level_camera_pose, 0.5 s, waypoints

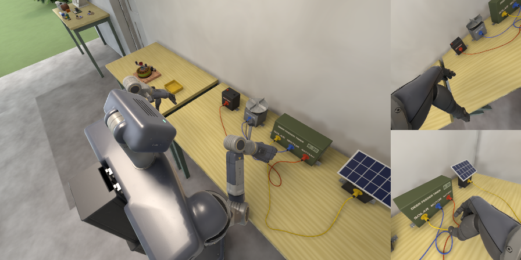R 248 776 491, 31 79 54, 87 0 -50, 15, tips 15 25 125, 15 68 126, 6 44 74, -10 40 66, -22 39 59. L -245 695 744, 0 100 0, -79 0 -62, 96, tips 15 12 123, 21 -106 124, 4 -106 125, -13 -107 122, -28 -104 102. Base. Camera 925, -9 77 63, 99 12 0
R562694373531579554587500450015t500500500i500500500m500500500r500500500l500500500 L439674436500600500421500438096t500500500i500500500m500500500r500500500l500500500 B500500500

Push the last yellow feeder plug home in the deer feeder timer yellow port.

R561693371529579554588500452016t500499499
